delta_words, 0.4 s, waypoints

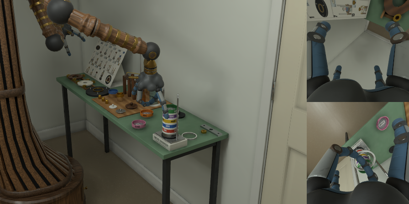R -16 726 1767, -2 98 21, 78 -12 62, 0, tips 0 -11 164, 124 0 173, 0 6 162, -124 0 173. L -619 705 2906, 19 82 54, 12 53 -84, 195, tips 0 110 179, 110 0 179, 0 -110 179, -110 0 179. Base. Camera 951, 0 37 93, 100 0 0

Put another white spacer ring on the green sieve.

R right 68 down 11 away 11 cw 8t500506496i493500504m500490492r507500504 L right 0
